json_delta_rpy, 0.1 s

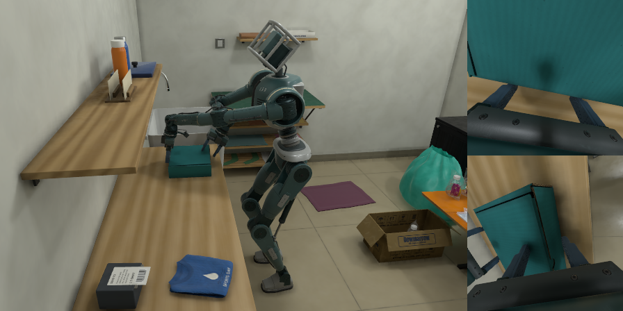R 387 -45 65, 51 -2 -86, -86 3 -51, 62. L 609 -40 54, 18 0 -98, 4 100 0, 100. Base. Camera 505 1747 866, -13 -90 -42, -99 14 0

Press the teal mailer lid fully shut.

{"right": {"position": {"x": -0.1, "y": 0.0, "z": -1.8}}}
